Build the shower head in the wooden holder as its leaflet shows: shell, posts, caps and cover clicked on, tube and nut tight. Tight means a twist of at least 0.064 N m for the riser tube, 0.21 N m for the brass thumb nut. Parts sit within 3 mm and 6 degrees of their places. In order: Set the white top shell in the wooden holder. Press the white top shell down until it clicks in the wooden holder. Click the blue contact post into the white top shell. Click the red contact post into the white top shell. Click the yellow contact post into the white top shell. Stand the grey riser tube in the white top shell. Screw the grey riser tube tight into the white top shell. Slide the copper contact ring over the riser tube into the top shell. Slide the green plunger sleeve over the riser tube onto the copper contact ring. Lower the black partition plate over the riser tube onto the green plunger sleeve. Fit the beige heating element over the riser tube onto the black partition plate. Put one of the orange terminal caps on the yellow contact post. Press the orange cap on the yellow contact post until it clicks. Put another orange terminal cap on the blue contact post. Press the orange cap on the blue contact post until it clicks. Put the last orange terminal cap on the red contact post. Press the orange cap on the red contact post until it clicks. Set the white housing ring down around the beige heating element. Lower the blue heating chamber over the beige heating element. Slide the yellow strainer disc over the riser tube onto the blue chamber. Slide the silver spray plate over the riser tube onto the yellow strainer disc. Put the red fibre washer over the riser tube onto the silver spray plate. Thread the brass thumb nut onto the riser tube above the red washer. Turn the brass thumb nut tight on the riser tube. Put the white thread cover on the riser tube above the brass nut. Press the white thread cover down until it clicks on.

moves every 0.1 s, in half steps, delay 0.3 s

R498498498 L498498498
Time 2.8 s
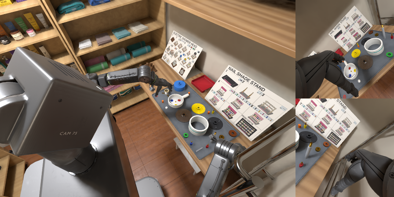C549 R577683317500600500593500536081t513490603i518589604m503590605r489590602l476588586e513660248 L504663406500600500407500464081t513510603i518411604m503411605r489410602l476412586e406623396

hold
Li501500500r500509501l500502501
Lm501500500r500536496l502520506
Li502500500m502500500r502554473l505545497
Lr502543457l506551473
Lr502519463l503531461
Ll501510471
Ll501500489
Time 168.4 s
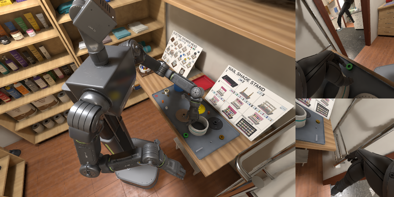C549 R507696306500600500596500472081t513490603i518589604m503590605r489590602l476588586e412671307 L538709377467595500500500600023t513485605i513437605m505464562r491466555l482467550e503656456

hold
L497506493500502498500
hold
hold
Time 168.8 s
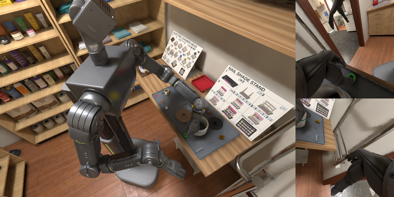C549 R507696306500600500596500472081t513490603i518589604m503590605r489590602l476588586e412671307 L536714365469595504514500599023t513485605i513437605m505464562r491466555l482467550e509657440

hold
hold
hold
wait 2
L497500504
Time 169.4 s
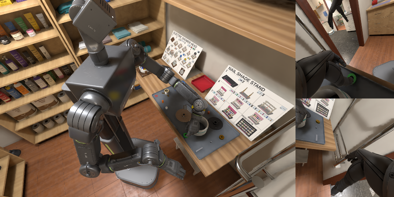C549 R507696306500600500596500472081t513490603i518589604m503590605r489590602l476588586e412671307 L536714364469595505515500599023t513485605i513437605m505464562r491466555l482467550e509657440

L497500506
hold
hold
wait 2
L498498500e493508495
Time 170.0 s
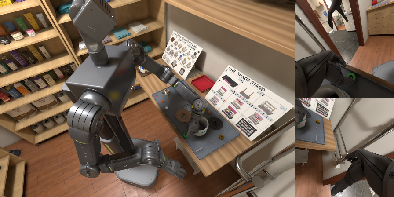C549 R507696306500600500596500472081t513490603i518589604m503590605r489590602l476588586e412671307 L536715365469595505515500599023t513485605i513437605m505464562r491466555l482467550e509657441

Le483516489
Le480520485
hold
hold
hold
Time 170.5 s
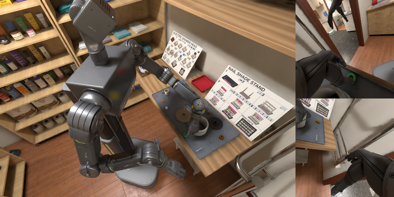C549 R507696306500600500596500472081t513490603i518589604m503590605r489590602l476588586e412671307 L536714365469595504515500599023t513485605i513437605m505464562r491466555l482467550e507659440

hold
L498518502500496500500e502498500
L498536502500494500500e502498498
L497550504500494500500e501500492
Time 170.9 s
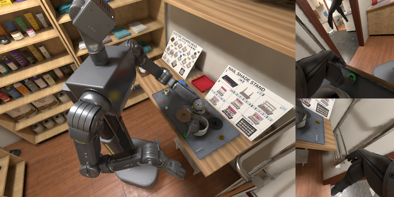C549 R507696306500600500596500472081t513490603i518589604m503590605r489590602l476588586e412671307 L536714365469595504515500599023t513485605i513437605m505464562r491466555l482467550e506659439

L498552502
L498544502
L498534502
hold
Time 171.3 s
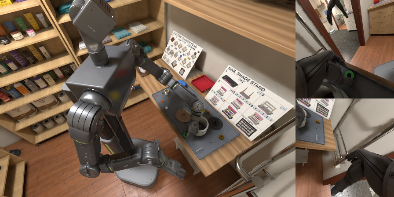C549 R507696306500600500596500472081t513490603i518589604m503590605r489590602l476588586e412671307 L536720365469595504512500599023t513485605i513437605m505464562r491466555l482467550e506659439

L498508502
hold
Lt500496499i500502500
Lt500494499i500504500
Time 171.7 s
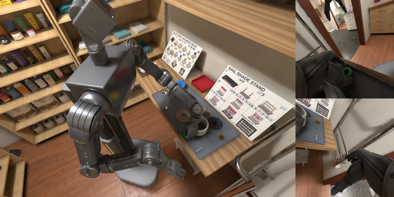C549 R507696306500600500596500472081t513490603i518589604m503590605r489590602l476588586e412671307 L536726365469595504512500599023t513485605i513437605m505464562r491466555l482467550e506660436

Lt500494500i500504500
Li500504500
Lt500501500i500501500
Lt500496499i500505499l500500499
L498500500500498500500t500496499i500504499m500500498r500500498l500500498
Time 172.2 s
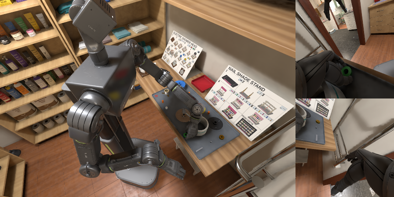C549 R507696306500600500596500472081t513490603i518589604m503590605r489590602l476588586e412671307 L536726365469595504512500599017t513481604i513439605m505464562r491466555l482467550e506660436

Lt500495499i500504499
Lm500500497r500500498l500500498
Lr500500498
Lm500500498l500499498
hold
